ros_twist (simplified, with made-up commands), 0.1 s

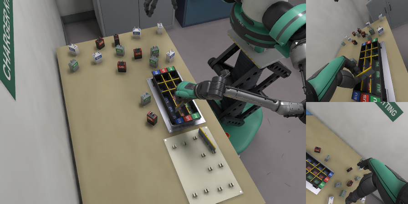R 451 -128 1132, 0 0 -100, 100 0 0, 96, tips 15 -12 123, 21 106 124, 4 106 125, -13 107 122, -28 104 102. L 484 173 910, 4 -9 -100, -44 89 -10, 0, tips 15 -40 124, 24 -53 125, 6 -54 125, -10 -43 56, -22 -42 51. Base. Camera 857 701 1751, -24 -54 -80, -92 40 0

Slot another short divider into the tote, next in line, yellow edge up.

right_twist: {linear: {x: 0.000, y: 0.000, z: 0.000}, angular: {x: 0.00, y: 0.00, z: 0.00}}
right_gripper: {position: 0.096}
right_thumb: {thumb_x: 0.000, thumb_y: 0.000, thumb_z: 0.000}
right_index: {index_x: 0.000, index_y: 0.000, index_z: 0.000}
right_middle: {middle_x: 0.000, middle_y: 0.000, middle_z: 0.000}
right_ring: {ring_x: 0.000, ring_y: 0.000, ring_z: 0.000}
right_little: {little_x: 0.000, little_y: 0.000, little_z: 0.000}
left_twist: {linear: {x: -0.008, y: -0.104, z: -0.005}, angular: {x: 0.00, y: 0.00, z: -0.69}}
left_gripper: {position: 0.000}
left_thumb: {thumb_x: 0.000, thumb_y: 0.000, thumb_z: 0.000}
left_index: {index_x: 0.000, index_y: 0.000, index_z: 0.000}
left_middle: {middle_x: 0.000, middle_y: 0.000, middle_z: 0.000}
left_ring: {ring_x: 0.000, ring_y: 0.000, ring_z: 0.000}
left_little: {little_x: 0.000, little_y: 0.000, little_z: 0.000}
cmd_vel: {linear: {x: 0.000, y: 0.000}, angular: {z: 0.00}}
